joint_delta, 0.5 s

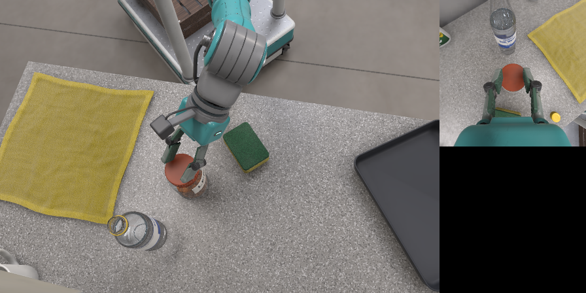R joints 32 51 78 -32 -97 36, 920 -531 1061, 9 -67 -73, -99 -14 0, 40. Camera 1139 -523 1664, -31 11 -94, 59 80 -11

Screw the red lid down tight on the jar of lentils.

R541462582653537305500
